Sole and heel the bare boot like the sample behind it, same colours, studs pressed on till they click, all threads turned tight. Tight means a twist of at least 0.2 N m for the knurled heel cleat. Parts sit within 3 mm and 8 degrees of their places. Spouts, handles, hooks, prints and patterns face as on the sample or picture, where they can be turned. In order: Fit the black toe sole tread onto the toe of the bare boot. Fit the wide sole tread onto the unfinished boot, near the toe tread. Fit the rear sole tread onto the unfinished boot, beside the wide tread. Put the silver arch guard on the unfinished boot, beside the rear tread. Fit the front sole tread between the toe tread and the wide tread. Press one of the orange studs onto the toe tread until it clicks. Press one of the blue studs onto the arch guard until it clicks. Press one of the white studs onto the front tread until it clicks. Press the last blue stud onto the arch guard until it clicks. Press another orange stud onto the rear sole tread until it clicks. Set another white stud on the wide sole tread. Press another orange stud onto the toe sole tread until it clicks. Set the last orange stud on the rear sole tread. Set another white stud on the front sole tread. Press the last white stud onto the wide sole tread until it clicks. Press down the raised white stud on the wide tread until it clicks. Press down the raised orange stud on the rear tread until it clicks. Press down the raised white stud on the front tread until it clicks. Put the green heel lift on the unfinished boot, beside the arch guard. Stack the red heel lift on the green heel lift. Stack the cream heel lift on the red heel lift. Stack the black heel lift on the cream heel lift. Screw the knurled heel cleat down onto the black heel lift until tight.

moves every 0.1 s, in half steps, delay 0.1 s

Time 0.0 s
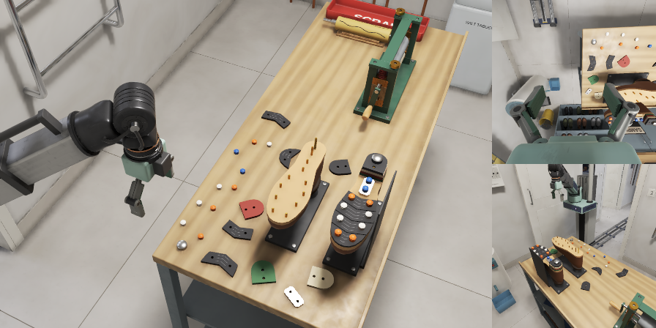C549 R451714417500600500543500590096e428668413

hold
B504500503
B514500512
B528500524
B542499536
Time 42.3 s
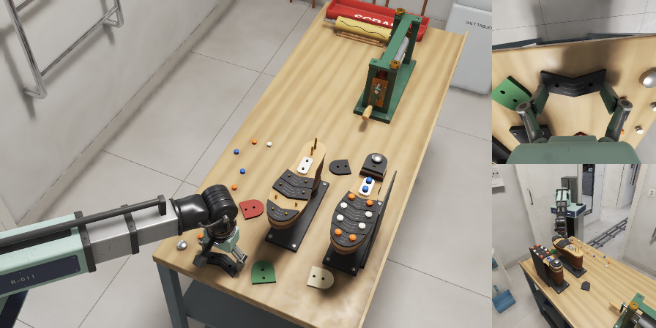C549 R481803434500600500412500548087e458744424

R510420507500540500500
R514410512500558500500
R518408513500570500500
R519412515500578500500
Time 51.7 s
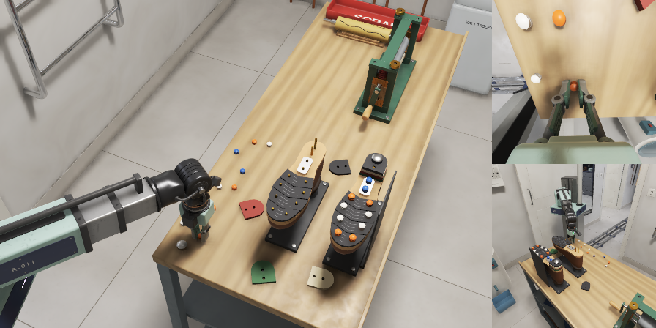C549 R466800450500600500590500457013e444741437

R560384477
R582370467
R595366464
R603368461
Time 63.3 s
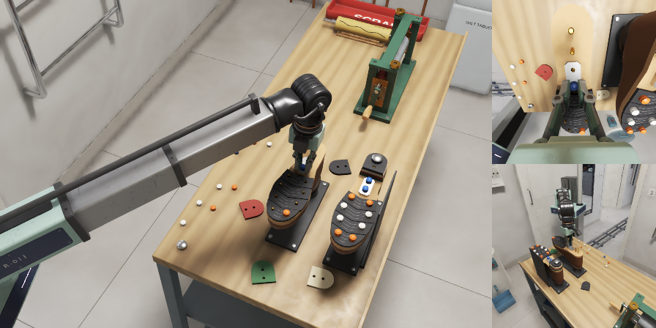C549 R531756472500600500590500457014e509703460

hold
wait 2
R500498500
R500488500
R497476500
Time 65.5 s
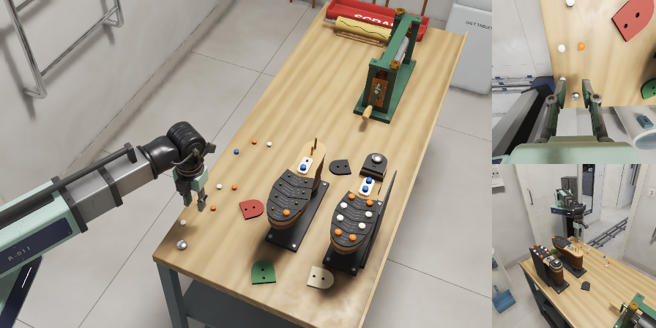C549 R458787462501600500590499456029e438730448

R461554493
R483530497
hold
hold
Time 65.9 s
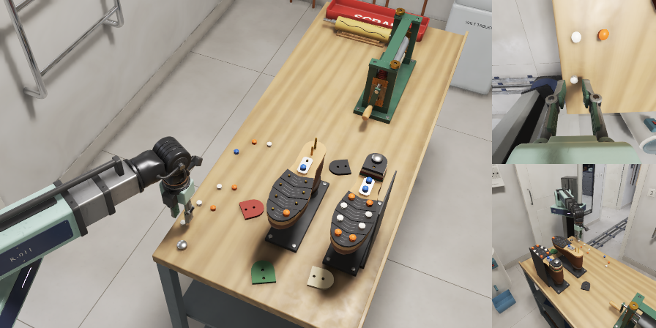C549 R453794462500600500590500456029e433736446

hold
hold
R499518499
R499534496
R499540496501498501500
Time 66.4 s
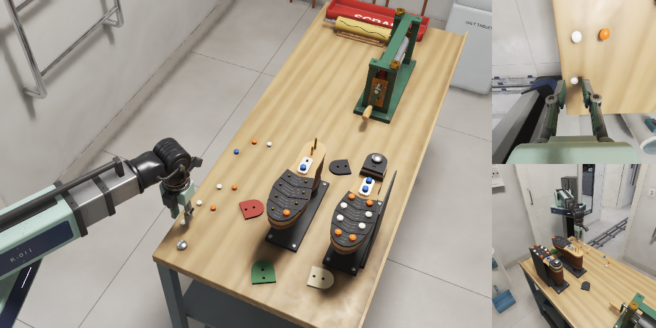C549 R453796461500600500590500456029e433738446

R500532497
R499520499
R500510500500500500500
hold
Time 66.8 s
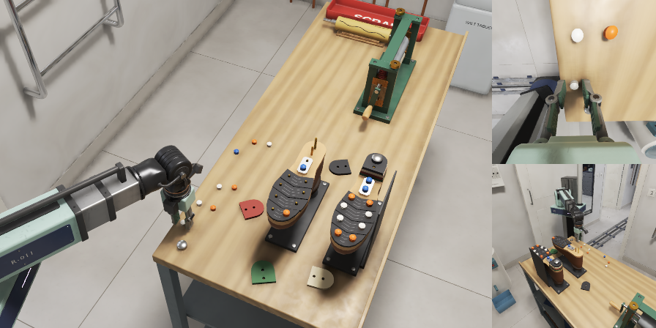C549 R453800461500600500590501457029e434741446

hold
hold
R500500500500500500471
hold
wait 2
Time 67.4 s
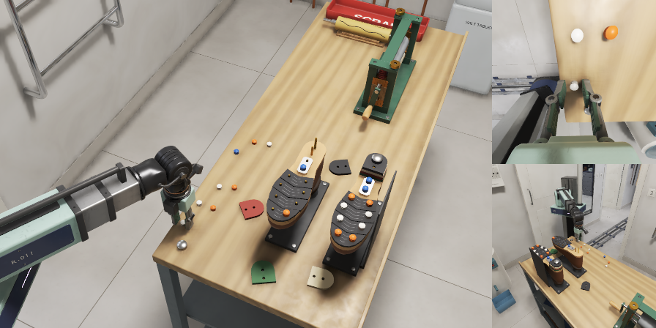C549 R453800461500600500590500457016e434741446

hold
hold
R506486500
R517460498
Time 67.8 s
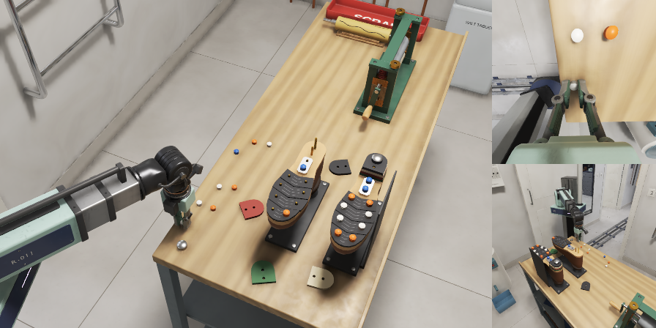C549 R453800461500600500590500457014e434741446

R541428494
R571402488
R598386485
R615380480
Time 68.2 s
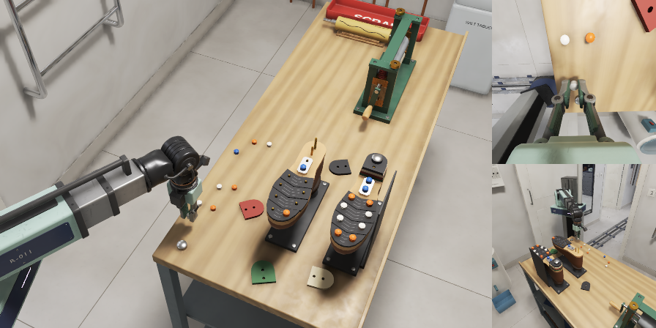C549 R460789460500600501590500457014e438734445

R625380479
R630384478
R634386476
R637390476
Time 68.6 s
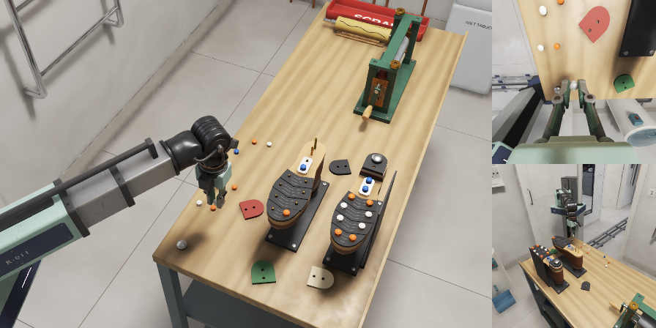C549 R482768456500600501590501457014e461714443

R639398476
R642412474
R631438476
R607472480
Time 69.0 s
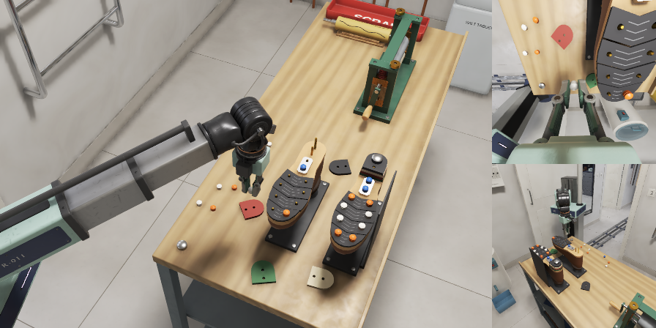C549 R504753452499600501590501457014e483701441

R574498486
R540510493
R516510496
hold
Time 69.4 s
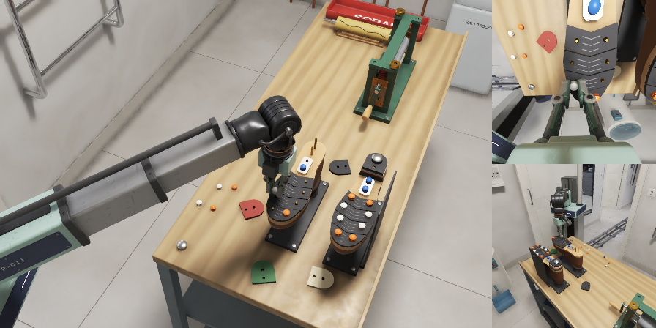C549 R514753450500600500590501457014e492700440

hold
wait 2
R501504499
R501508499
R501516499
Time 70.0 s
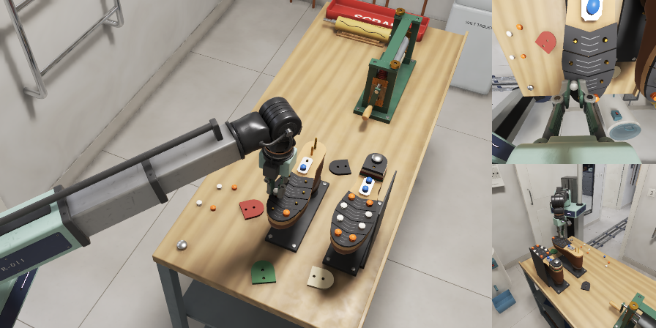C549 R514753450500600500590500457014e491701440

R500522497
R499526499
R500530500
R501526501
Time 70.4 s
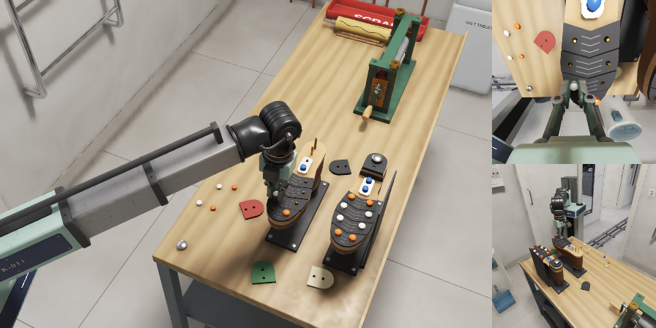C549 R514756450500600501590500457014e491703440

R501524501
R501512501499500501500
R501502501
R501498501
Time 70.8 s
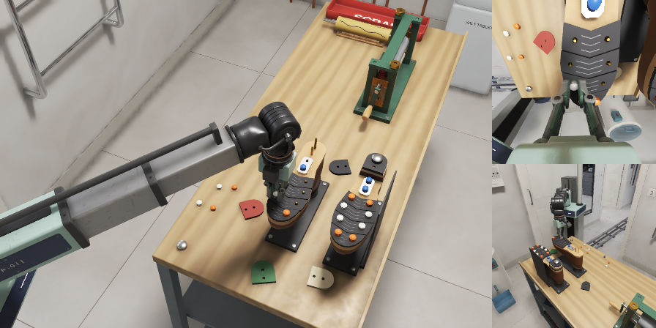C549 R514756450500600501590500457014e492703440

hold
hold
hold
R501498501500500500515
hold
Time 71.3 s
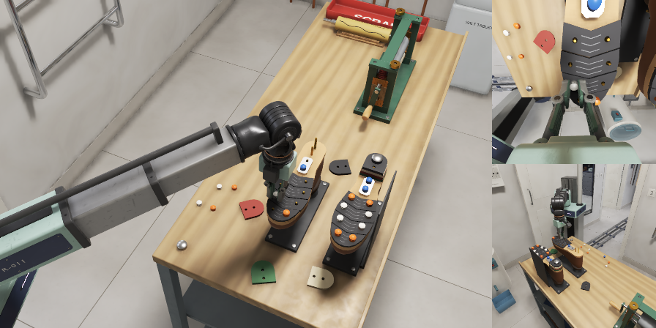C549 R514756450500600500590500457014e491703440

hold
hold
R500494500
R500482500
R497470506
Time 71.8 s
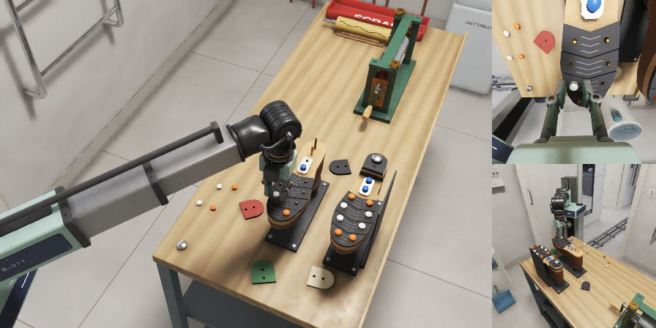C549 R514756450500600500590500457029e492703440

R495462515
R487468539500498500500
R479482569500496500500
R468506598499492501500
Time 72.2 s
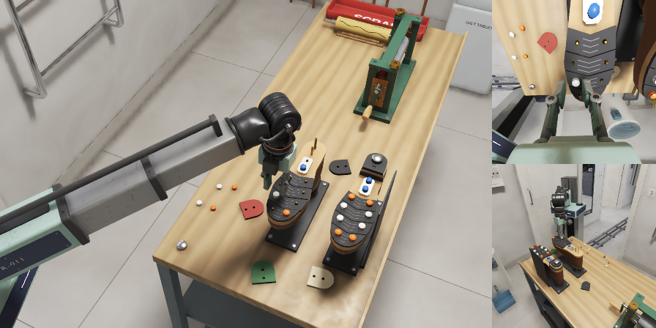C549 R513750453500600500590500457029e490698444

R458530619499492501500
R455552630500490500500
R452564633500492500500
R453572634501490499500
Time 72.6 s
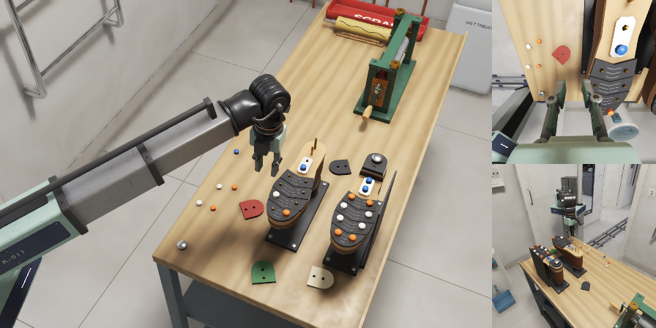C549 R507755472500600499592500461029e485703462

R453574634500492500500
R454578633501492499500
R455580630500492500500
R455584627503492500500
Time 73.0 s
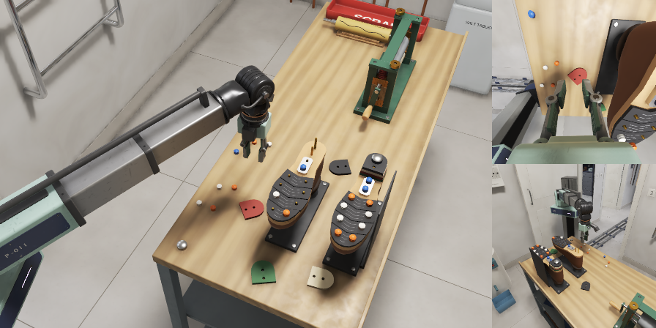C549 R499767493500600499594500466029e479714481

R456586626503492500500
R456588623503492500500
R459590620500492500500
R464586602500494500500
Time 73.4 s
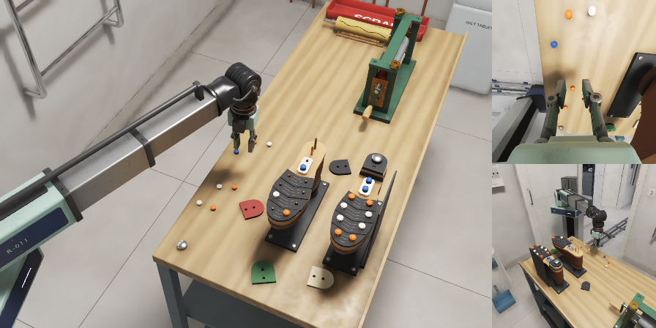C549 R493779511500600500595500470029e475723494

R473580577
R483560546
R491536522503498500500
hold
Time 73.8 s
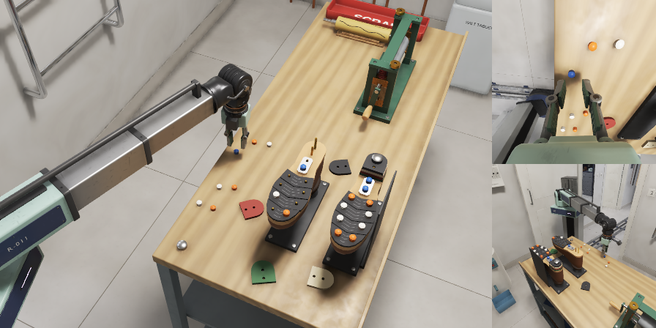C549 R488793526500600499596500472029e471736508

hold
hold
hold
R501518499
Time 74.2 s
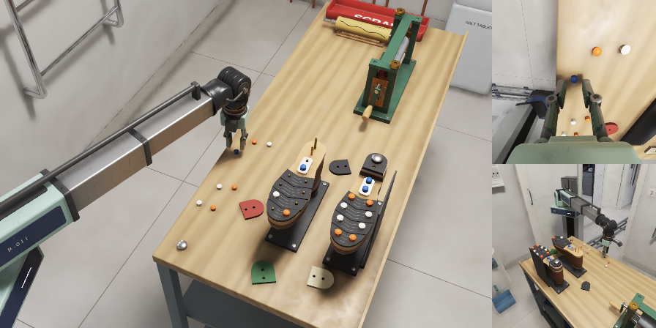C549 R488794526500600500596500473029e471736508

R501536499497500500500
R501542499
R500536500
R500522500
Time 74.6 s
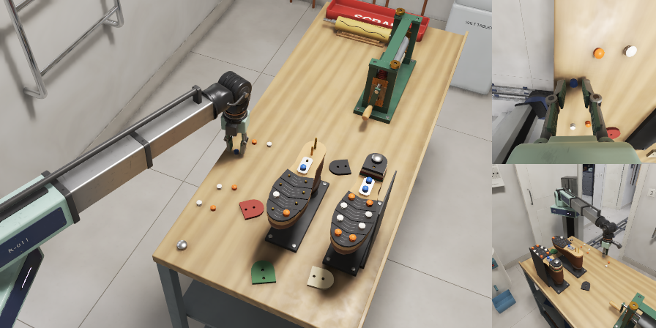C549 R488799526500600499596500473029e471740508

hold
R500504500
hold
hold
R500500500500498500471
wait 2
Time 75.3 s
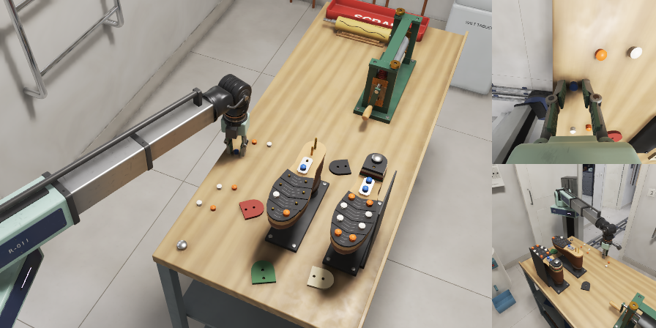C549 R488800526500600499596500473029e471742508

hold
hold
hold
R503486497
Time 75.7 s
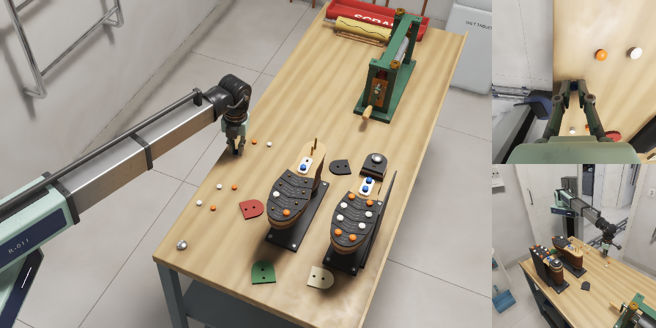C549 R488800526500600499596500474014e471742509

R510464488
R525436471
R544412448
R562400429
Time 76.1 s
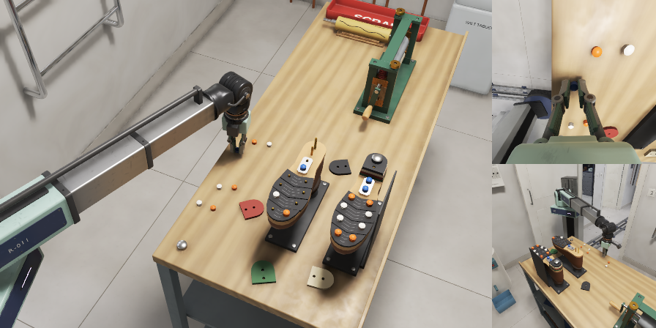C549 R490794524500600499596500474014e474735505

R574394415
R578396408
R583396404
R584400402
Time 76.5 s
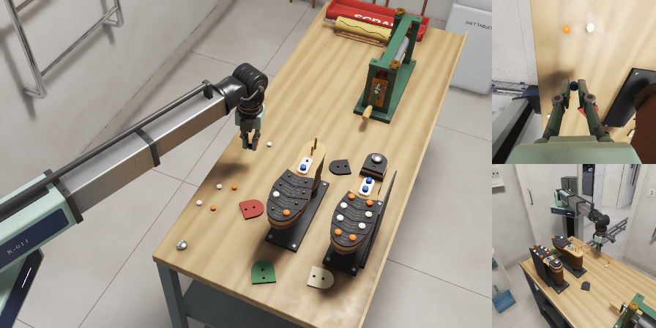C549 R500780512500600500596500474014e481724496

R585402401
R587406400
R590410400
R592418403
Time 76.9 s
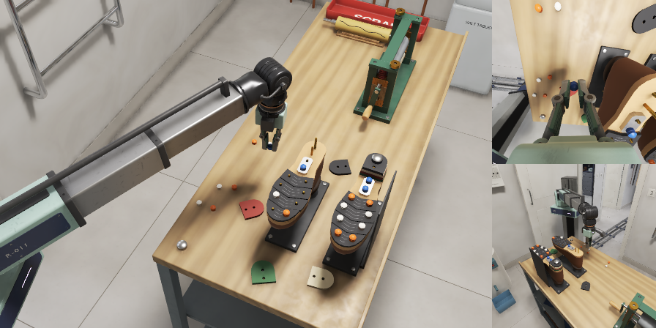C549 R514764496500600500596500474014e493710482

R595432411
R587456429
R574486453
R552506473
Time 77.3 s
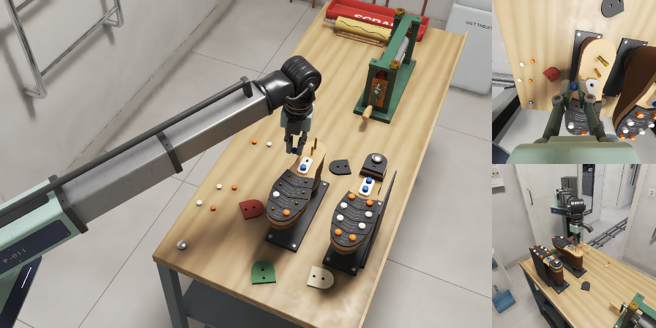C549 R530752481500600500596500474014e510699468

R529514487
hold
R503506500
hold
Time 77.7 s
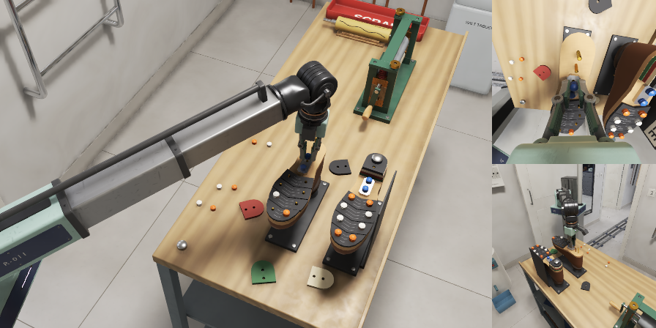C549 R535753478500600499596500474014e513700467

hold
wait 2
R499504499
R497508497
R497516497
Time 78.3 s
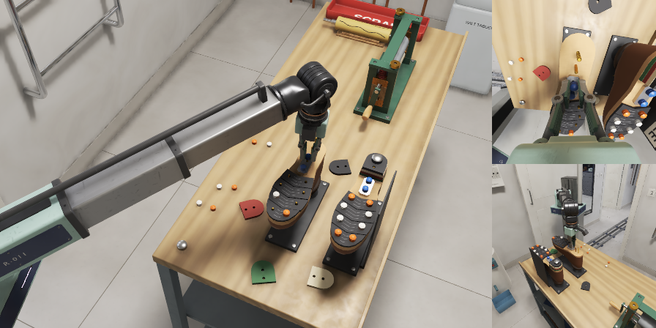C549 R535754478500600499596500474014e513701467

R499522499
R500526500
R500528500
R499526499
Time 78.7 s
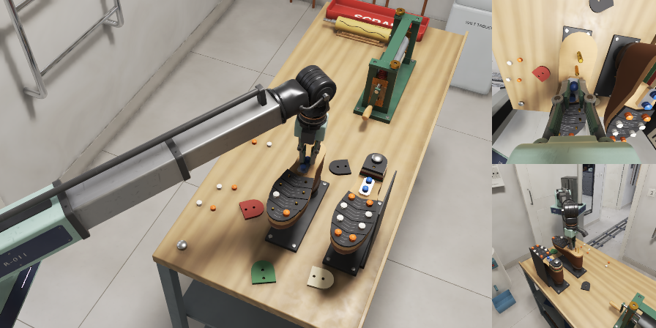C549 R535756478500600499596500474014e513703467

R499524499
R499514499
R499502499
R499500499
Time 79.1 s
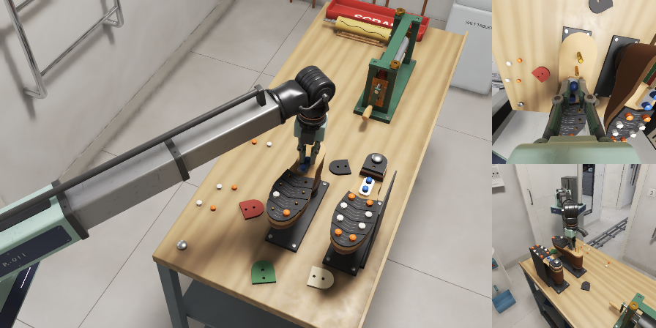C549 R535756478501600500596499474014e513703467

hold
hold
R499500499500500500515
hold
hold
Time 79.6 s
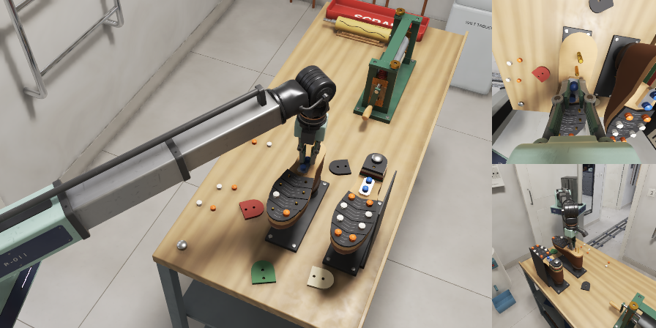C549 R535756478500600500596499474014e513703467

hold
R500496500
R500488500
R499476501
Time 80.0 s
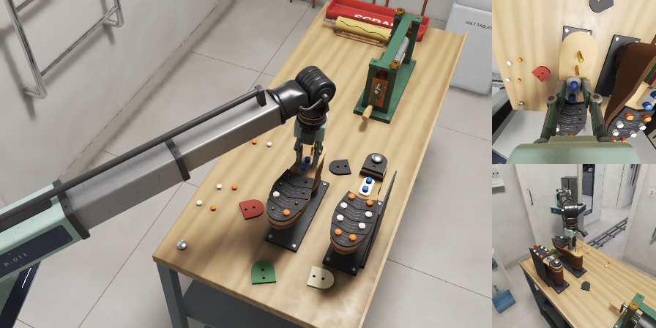C549 R534756478500600499596500474029e513703467

R489464505
R476458512
R455470528499502501500
R440490547
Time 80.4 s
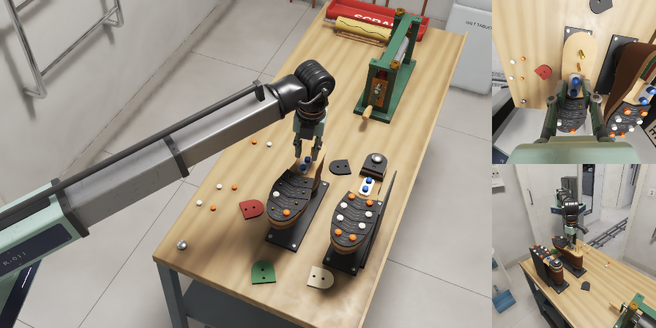C549 R532750479500600499596500474029e510697468

R431522575
R427550601
R431572617
R433584625
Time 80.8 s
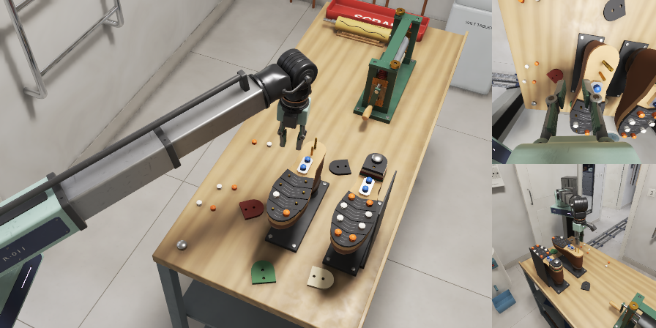C549 R522754491500600499596500473029e500702481

R439592625503500500500
R442594625
R445598625
R446600624
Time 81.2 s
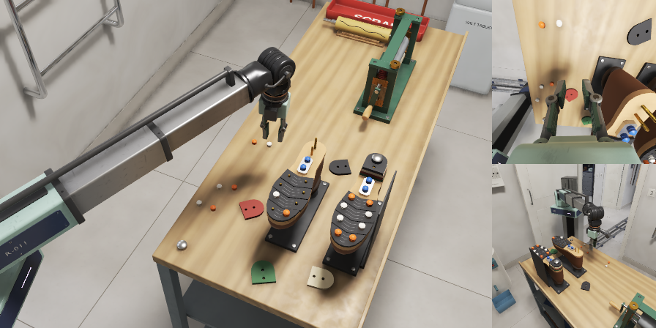C549 R513766509500600499596500473029e494712494

R448604620
R452604610
R462596585
R474582560
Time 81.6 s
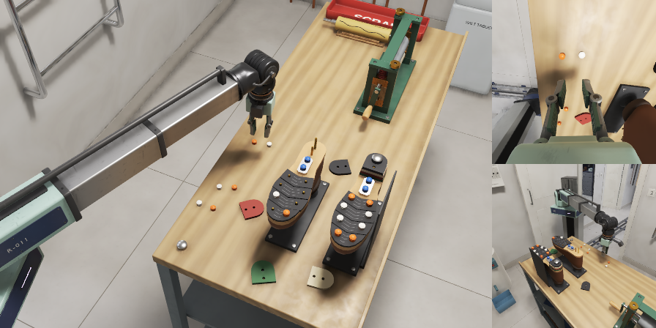C549 R505783528500600499596500473029e487726511

R486554532
R492530515
hold
hold
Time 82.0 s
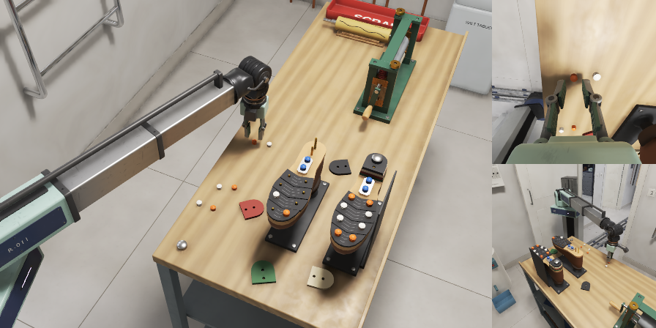C549 R501794536500600500596500473029e484736518

hold
R501518499
R503534500501500499500
R503542500
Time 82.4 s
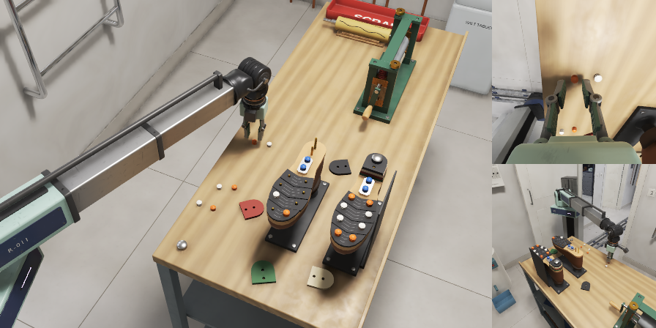C549 R501796536500600500596500473029e484738518

R501536501
R500522500
hold
hold
